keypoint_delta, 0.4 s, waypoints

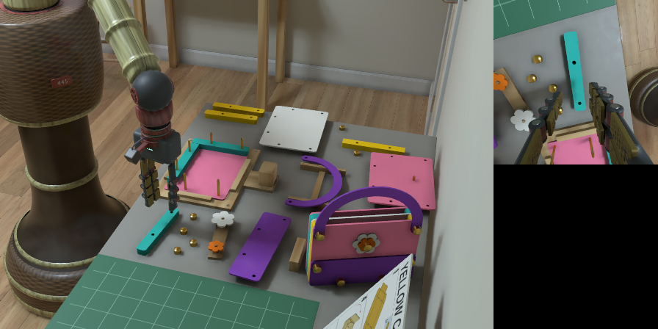R -189 884 1137, -1 100 2, -88 -1 48, 42. Base. Camera 973, 0 57 82, 100 0 0

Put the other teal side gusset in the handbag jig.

R486510466503499504497499492 B500500500
